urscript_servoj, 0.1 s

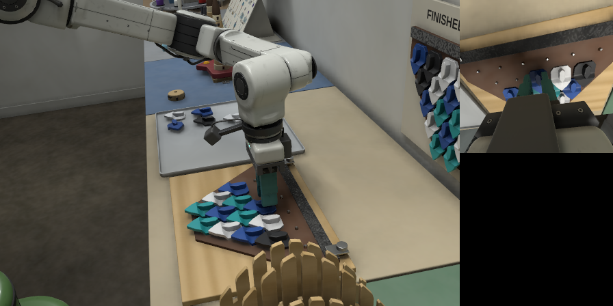R joints -17 68 88 89 -66 -91 -71, 777 -258 848, 0 0 -100, -1 -100 0, 23. Torso joints 436. Base. Camera 627 -957 1334, 11 87 -48, 98 -18 -10
servoj([-0.2943, 1.1841, 1.5349, 1.5587, -1.1542, -1.5910, -1.2412])
rq_move(193)
set_torso([0.436])
set_base([0.000, 0.000, 0.0000])

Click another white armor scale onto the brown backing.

servoj([-0.3818, 1.2045, 1.5306, 1.6057, -1.1770, -1.6121, -1.1966])
set_base([0.000, 0.000, -0.0001])
